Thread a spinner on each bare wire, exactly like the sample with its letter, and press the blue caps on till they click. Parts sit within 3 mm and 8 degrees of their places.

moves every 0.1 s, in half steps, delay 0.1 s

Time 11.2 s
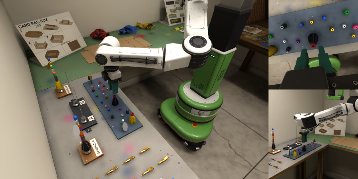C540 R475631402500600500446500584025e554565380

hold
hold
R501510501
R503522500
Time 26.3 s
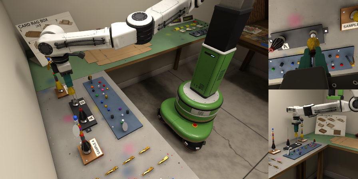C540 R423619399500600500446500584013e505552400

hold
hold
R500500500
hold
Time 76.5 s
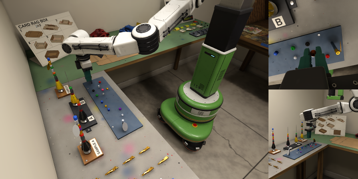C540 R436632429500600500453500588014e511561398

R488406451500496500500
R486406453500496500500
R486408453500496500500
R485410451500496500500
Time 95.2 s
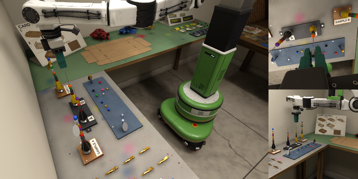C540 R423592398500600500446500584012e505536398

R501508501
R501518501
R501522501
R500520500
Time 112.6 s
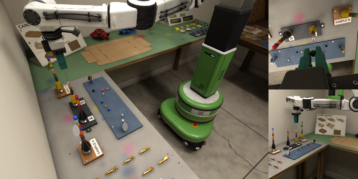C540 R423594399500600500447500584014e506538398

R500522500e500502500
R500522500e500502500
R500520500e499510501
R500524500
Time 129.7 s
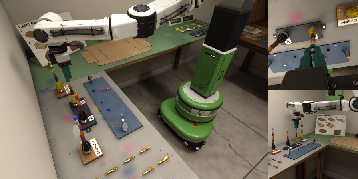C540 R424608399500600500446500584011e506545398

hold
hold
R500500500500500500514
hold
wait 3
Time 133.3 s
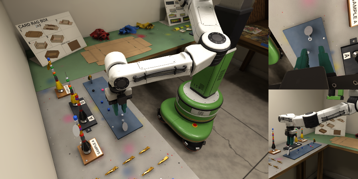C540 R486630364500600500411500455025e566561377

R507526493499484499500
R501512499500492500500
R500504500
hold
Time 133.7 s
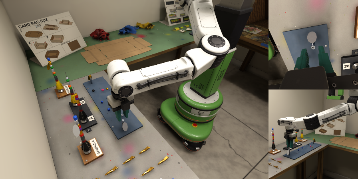C540 R487635363500600500416500445025e567564378

hold
R500510500
R499520501
R500526503
R501524501
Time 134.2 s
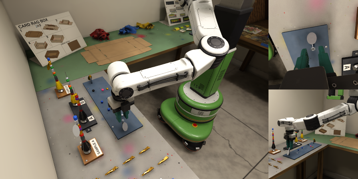C540 R487638363500600500416500445025e567565379

R500516500
hold
hold
R501498501500500500475
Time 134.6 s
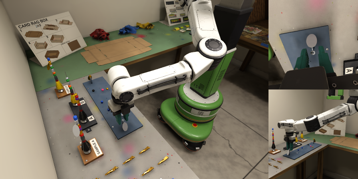C540 R487641363500600500416500446025e567567379

hold
hold
hold
hold
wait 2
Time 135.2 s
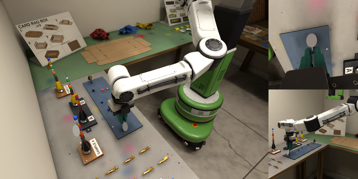C540 R487641363500600500416500446010e567567379

hold
R500498500
R500488500
R500476500
R500460500
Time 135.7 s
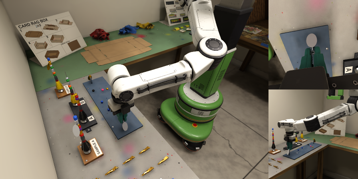C540 R487639363500600500416500446009e567567379

R499448501e500468489
R487428504
R473414509
R454412515
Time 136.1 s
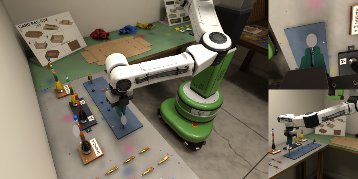C540 R485627363500600500416500445009e567561377

R438418522e445456494
R430422524e432454497
R424426527e426456503
R421430527e423460508
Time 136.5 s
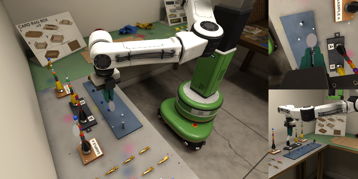C540 R473610368500600500416500445009e556552376

R420434525e417460514
R418440521e417464519
R417448516e417466525
R417466511500502500500e415472532
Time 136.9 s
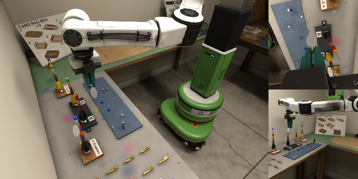C540 R456597372500600500416500446009e540543378

R421478505
R439492499
R460498498
R482502498
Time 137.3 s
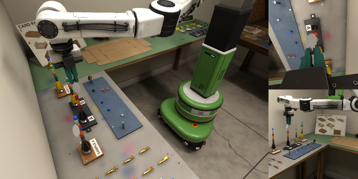C540 R441593373501600501416501446009e523539385

hold
hold
hold
R500508500
R500516500
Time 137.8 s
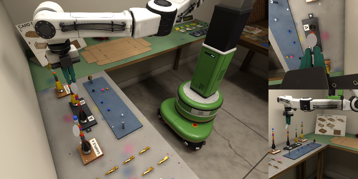C540 R439593373500600500416500446009e520539387

R500520500
R500518500
R501518499
R500518500
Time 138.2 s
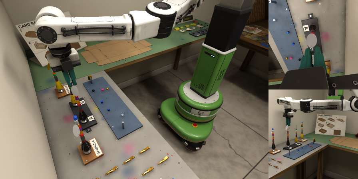C540 R439597373500600500416500446009e520541387

R500526500
R500536500
R501534499
R500526500499500501500
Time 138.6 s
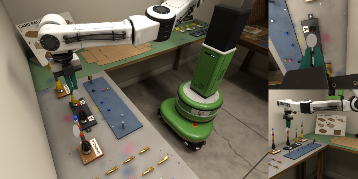C540 R439603373500600500416501446009e520544387

R500512500
R500504500
hold
hold
R500498500500500500516
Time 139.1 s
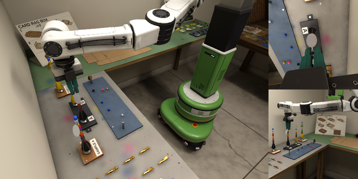C540 R439606372500600500416500446009e521546388

hold
hold
hold
R501500501
hold
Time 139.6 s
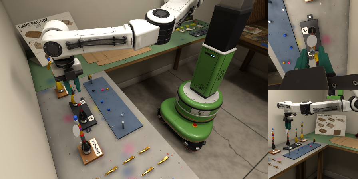C540 R439606372500600500416500446025e521546388

R500492500
R500480500
R503462503e500474494
R507444505500502500500
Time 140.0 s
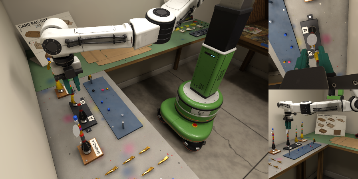C540 R439604373500600500416500446025e521545387

R521446511500512500500
R537470520500524500500
R548498526501534499500
R553512525501538499500
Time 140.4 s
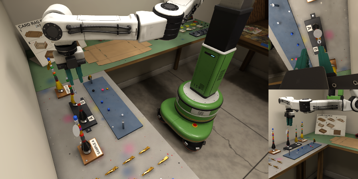C540 R445596376500600500410499456025e526541384

R552524520500538500500
R548532513500536500500e549516482
R545540507501536499500
R542544505501538499500
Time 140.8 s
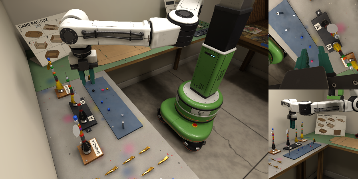C540 R455601379500600500402500482025e537544380

R540546502500538500500
R538546500500536500500
R540546502500536500500
R540546502500536500500e536520494
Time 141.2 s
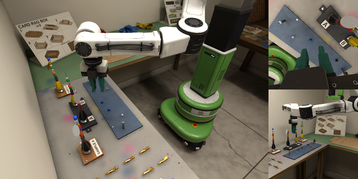C540 R463611380500600500400500509025e545550378

R540544502500538500500e536516494
R541544500500538500500
R540546502501536499500
R540546502500536500500
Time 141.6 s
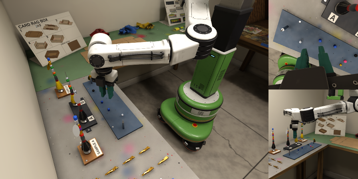C540 R472620380500600500407500536025e553554377

R538548500499536499500
R538546500500536500500
R534548501500538500500e530518503
R534550501500538500500e527514502
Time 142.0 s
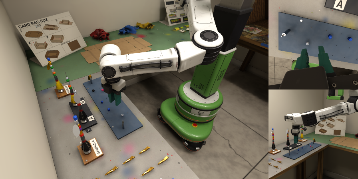C540 R480631380500600500419500559025e560559377

R528552501500536500500
R524556500500536500500
R517550501500532500500
R511540500500526500500
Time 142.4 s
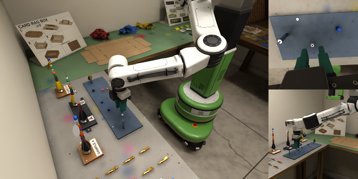C540 R485642380500600500438500578025e565563378

R506526500500516500500
R503512500499508499500
hold
R500498500500500500500
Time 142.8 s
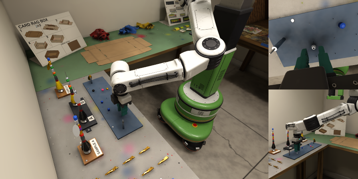C540 R486647380500600500446500584025e566566379

hold
R500500500
R499512501
R499526501
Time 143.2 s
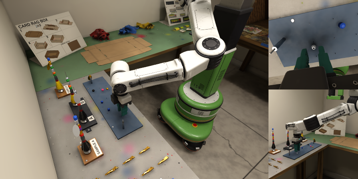C540 R486647380500600500446500584025e566566379

R499532501
R500530500e493510504
R501518499
hold
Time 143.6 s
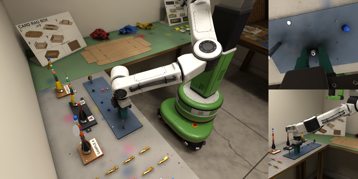C540 R486653380500600500446500584025e565569380

hold
R499498501500500500475
hold
hold
hold
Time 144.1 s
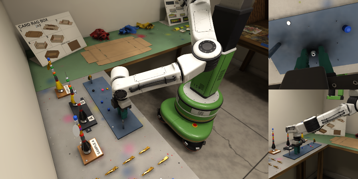C540 R486653380500600500446500584025e564569380

hold
hold
hold
hold
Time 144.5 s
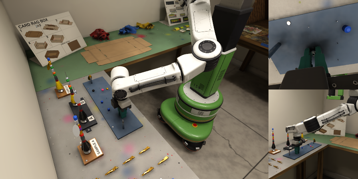C540 R486653380500600500446500584012e564569380

R500498500
R500488500
R500472500
R496448498
R487428498
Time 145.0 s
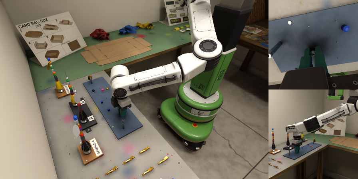C540 R486651380500600500446500584011e565567380

R469414496e476454486
R452410495e459450488
R442408493e448448491
R439408493
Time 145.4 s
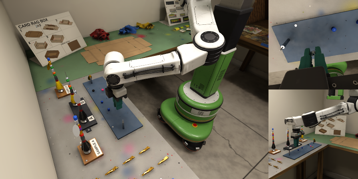C540 R480634379500600500446500584011e561559377

R438408492
R438408492
R439408493e445448505
R438410492e440448509
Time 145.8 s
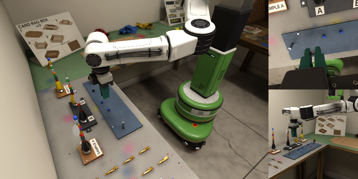C540 R467615378500600500446500584011e549549377

R435418489e434450514
R430430486
R426448481
R426468479
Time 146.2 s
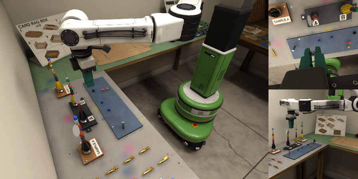C540 R454598375500600500446500584011e536539379

R441486483
R461496487
R482502492
hold
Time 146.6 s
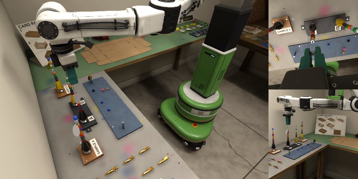C540 R441593372500600500446500584011e522536386

R500500500
hold
hold
R500510500
R500520500
